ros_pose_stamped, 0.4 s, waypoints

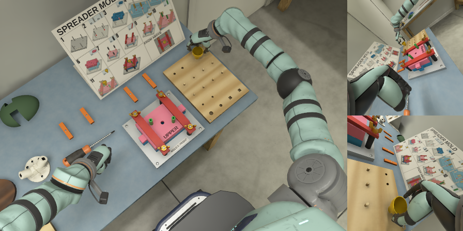R 592 -415 47, 0 -1 -100, 76 64 -1, 29, tips 13 11 104, 13 69 106, 6 37 62. L 434 85 145, 0 0 -100, -52 86 0, 0, tips 18 -37 68, 14 -40 104, 5 -37 62. Base. Camera 191 33 959, 27 -22 -94, -64 -77 0
right_pose: {position: {x: 0.5922, y: -0.4151, z: 0.0469}, orientation: {x: 0.421, y: 0.907, z: -0.004, w: 0.000}}
right_gripper: {position: 0.0290}
right_thumb: {thumb_x: 0.0129, thumb_y: 0.0110, thumb_z: 0.1044}
right_index: {index_x: 0.0126, index_y: 0.0686, index_z: 0.1055}
right_middle: {middle_x: 0.0056, middle_y: 0.0366, middle_z: 0.0623}
left_pose: {position: {x: 0.4344, y: 0.0847, z: 0.1451}, orientation: {x: -0.268, y: 0.963, z: 0.002, w: 0.001}}
left_gripper: {position: 0.0000}
left_thumb: {thumb_x: 0.0179, thumb_y: -0.0370, thumb_z: 0.0677}
left_index: {index_x: 0.0145, index_y: -0.0400, index_z: 0.1043}
left_middle: {middle_x: 0.0050, middle_y: -0.0366, middle_z: 0.0625}
base: {forward: 0.0000, left: 0.0000, turn_left: 0.000}

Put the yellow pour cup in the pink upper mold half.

right_pose: {position: {x: 0.5920, y: -0.4149, z: 0.0428}, orientation: {x: 0.421, y: 0.907, z: -0.004, w: 0.002}}
right_gripper: {position: 0.0194}
right_thumb: {thumb_x: 0.0129, thumb_y: 0.0163, thumb_z: 0.1045}
right_index: {index_x: 0.0126, index_y: 0.0599, index_z: 0.1055}
right_middle: {middle_x: 0.0056, middle_y: 0.0366, middle_z: 0.0624}
left_pose: {position: {x: 0.4342, y: 0.0848, z: 0.1453}, orientation: {x: -0.268, y: 0.963, z: 0.002, w: 0.001}}
left_thumb: {thumb_x: 0.0181, thumb_y: -0.0375, thumb_z: 0.0672}
left_index: {index_x: 0.0140, index_y: -0.0400, index_z: 0.1042}
left_middle: {middle_x: 0.0050, middle_y: -0.0366, middle_z: 0.0624}
base: {forward: 0.0002, left: -0.0001, turn_left: 0.000}
